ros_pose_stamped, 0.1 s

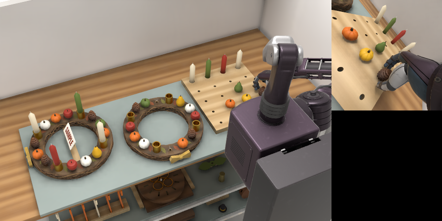R 455 -302 920, 0 0 -100, 97 26 1, 43, tips 13 11 104, 20 67 105, 6 67 105, -8 34 56, -18 33 50. Base. Camera -514 516 2074, 64 -27 -72, -40 -92 -1
pose: {position: {x: 0.4553, y: -0.3016, z: 0.9199}, orientation: {x: 0.608, y: 0.794, z: 0.003, w: 0.001}}
gripper: {position: 0.0431}
thumb: {thumb_x: 0.0129, thumb_y: 0.0114, thumb_z: 0.1044}
index: {index_x: 0.0197, index_y: 0.0670, index_z: 0.1053}
middle: {middle_x: 0.0055, middle_y: 0.0672, middle_z: 0.1048}
ring: {ring_x: -0.0082, ring_y: 0.0336, ring_z: 0.0556}
little: {little_x: -0.0176, little_y: 0.0326, little_z: 0.0502}
base: {forward: 0.0000, left: 0.0000, turn_left: 0.000}

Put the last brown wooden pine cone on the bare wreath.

pose: {position: {x: 0.4547, y: -0.3022, z: 0.9195}, orientation: {x: 0.608, y: 0.794, z: 0.003, w: 0.001}}
gripper: {position: 0.0294}
thumb: {thumb_x: 0.0129, thumb_y: 0.0234, thumb_z: 0.1044}
index: {index_x: 0.0196, index_y: 0.0550, index_z: 0.1053}
middle: {middle_x: 0.0055, middle_y: 0.0562, middle_z: 0.1048}
ring: {ring_x: -0.0083, ring_y: 0.0336, ring_z: 0.0550}
little: {little_x: -0.0174, little_y: 0.0325, little_z: 0.0503}
base: {forward: 0.0000, left: 0.0001, turn_left: 0.000}
